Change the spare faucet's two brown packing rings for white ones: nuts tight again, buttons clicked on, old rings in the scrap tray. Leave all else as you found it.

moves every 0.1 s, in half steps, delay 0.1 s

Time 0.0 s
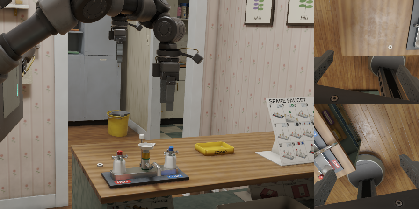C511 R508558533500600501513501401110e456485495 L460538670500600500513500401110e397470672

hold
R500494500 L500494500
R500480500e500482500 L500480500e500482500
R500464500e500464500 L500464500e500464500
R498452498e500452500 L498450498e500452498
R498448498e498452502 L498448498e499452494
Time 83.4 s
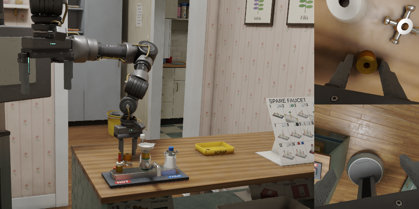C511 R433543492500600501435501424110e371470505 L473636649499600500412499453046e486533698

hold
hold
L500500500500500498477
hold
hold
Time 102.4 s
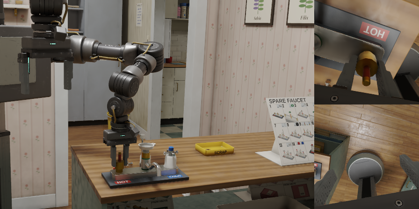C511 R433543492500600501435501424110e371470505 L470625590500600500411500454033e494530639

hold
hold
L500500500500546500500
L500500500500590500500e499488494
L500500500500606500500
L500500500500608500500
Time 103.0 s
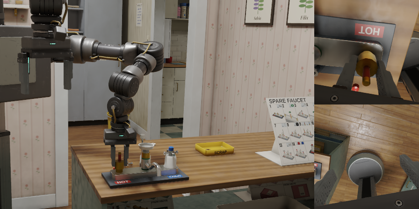C511 R433543492500600501435501424110e371470505 L470625590500600500401500484032e494529638

L500500500500610500500e499486494
L500500500500610500500
L500500500500608500500
L500500500500608500500
L500500500500610500500e499484494
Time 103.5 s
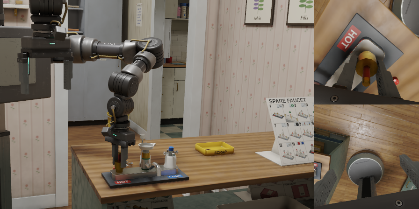C511 R433543492500600501435501424110e371470505 L470625590500600500426500567032e494526637

L500500500500610500500
L500500500500608500500
L500500500500610500500e499486496
L500500500500610500500
L500500500500610500500
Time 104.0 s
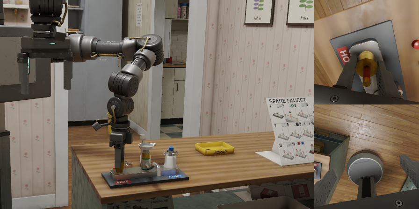C511 R433543492500600501435501424110e371470505 L470625590500600500526500597032e493523636

L500500500500610500500e497484490
L500500500500608498500
L500500500500608500500e500498500
L500500500500610500500e503508508
L500500500500610500500
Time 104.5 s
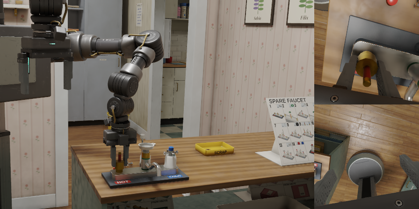C511 R433543492500600501435501424110e371470505 L470625590500600500592500540032e493520634

L500500500500608500500
L500500500500610500500e500500500
L500500500500610500500e503508508
L500500500500610500500
L500500500500610500500
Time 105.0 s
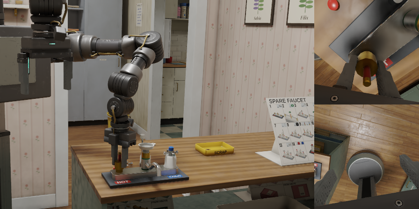C511 R433543491500600501435501424110e371470505 L470625590500600500577500436032e493521635

L500500500500608500500
L500500500500602500500
L500500500500566500500e497486492
L500498500500530500514
L500498500500510500500
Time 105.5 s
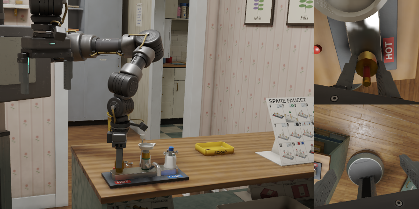C511 R433543492500600501435501424110e371470505 L470625590500600500500500400032e492519633

hold
hold
L500500500500500500500
hold
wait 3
L498500500500456500500
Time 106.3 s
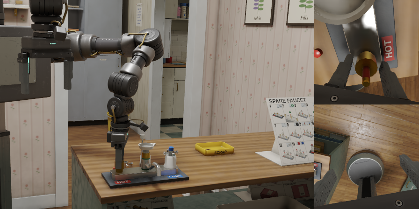C511 R433543492500600501435501424110e371470505 L470625590500600500496500400046e492518633

L498500500500410500500
L500500500500390500500
L500500502500390500500
L500500500500390500500e503508508
L500500500500390500500
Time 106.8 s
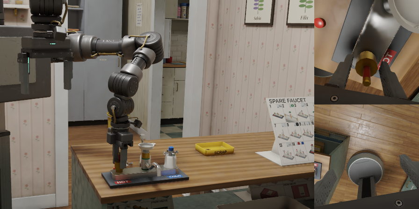C511 R433543492500600501435501424110e371470505 L470625590500600500562501421046e493521635

L500500500500390500500
L500500500500388498500
L500500500500390498500
Re498500500 L498500500500392500500e501508504
L500500500500390500500
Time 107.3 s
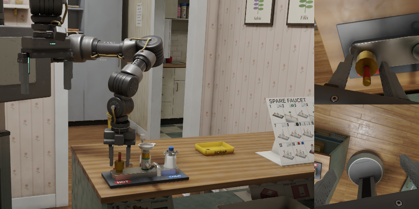C511 R433543492500600501435501424110e371470505 L470625590500600500599500511046e494525637

L500498498500390500500
L500500500500390500500
Re500500500 L500500500500390500500e501508506
L500500502500392500500
L500500500500390500500
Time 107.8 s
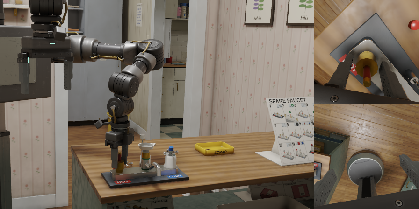C511 R433543492500600501435501424110e371470505 L470625590500600500544500590046e494528638

L500500500500390500500
L500500500500396500500e500506502
L500500500500432500500
L498500498500470500477
L498500500500492500500
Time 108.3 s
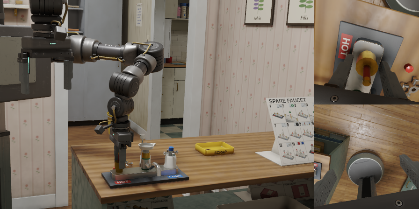C511 R433543492500600501435501424110e371469505 L470625590500600500458500591046e494530639

L500500500500498500500
L500500500
hold
hold
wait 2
L500500500500542500500
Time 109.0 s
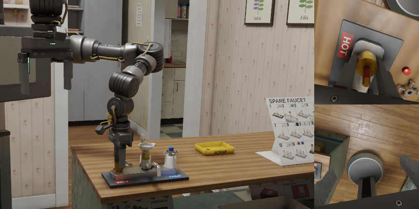C511 R433543492500600501435501424110e371470505 L470625590500600500454500589033e494530639

L500500500500584500500
L500500500500602500500
L500500500500602500500e499486492
L500500500500604500500
L500500500500602500500
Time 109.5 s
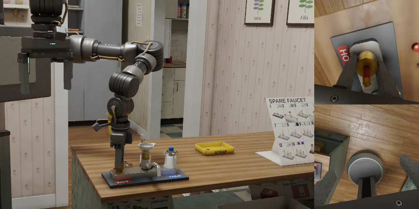C511 R433543492500600501435501424110e371470505 L470625590500600500519500598033e494528638

L500500500500604500500
L500500500500602498500
L500500500500604500500e499486494
L500500500500602500500
L500500500500604500500
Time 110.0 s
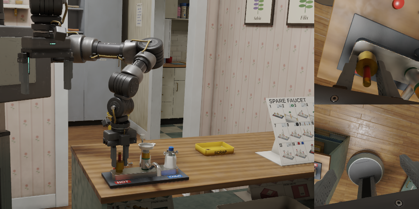C511 R433543492500600501435501424110e371470505 L470625590500600500591500542032e494526637

L500500500500602500500e497486490
L500500500500604500500
L500500500500602500500
L500500500500602500500
L500500500500600498500
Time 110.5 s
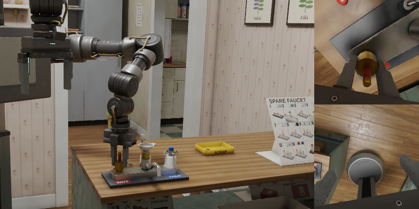C511 R433543492500600501435501424110e371470505 L470625590500600500591500459032e493522635

L500500500500588498500e497488490
L500500500500572500500
L500500500500552500500
L500500500500538500500
L500500500500522500500
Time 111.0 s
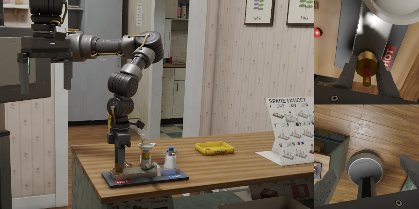C511 R433543492500600501435501424110e371470505 L470625590500600500534500406032e493520634

hold
hold
L500500500500504500514
hold
hold
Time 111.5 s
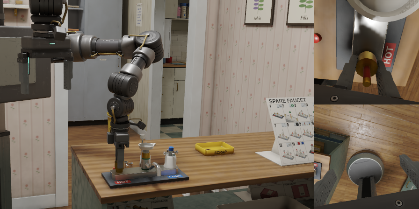C511 R433543492500600501435501424110e371470505 L470625590500600500526500404032e493520634

hold
L500496500
L500478500
L500454500
L498426500500494500500e495442511
